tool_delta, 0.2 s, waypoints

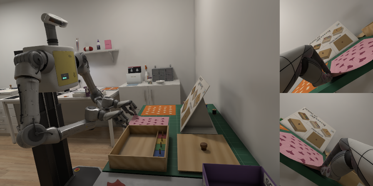R -109 398 962, 63 77 -12, 75 -64 -15, 0, tips 17 39 134, 18 55 135, 7 47 80, -11 43 72. L -66 398 1174, 62 77 -13, -76 63 15, 0, tips 17 -39 135, 19 -54 135, 7 -47 81, -11 -44 72. Base. Camera 430, -2 21 98, 100 8 0

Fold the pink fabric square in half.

R500511481509500500501t501504500i500498499m500500500r500500500 L500489481491500500500t501494500i500502499m500500500r500500500 B500500500
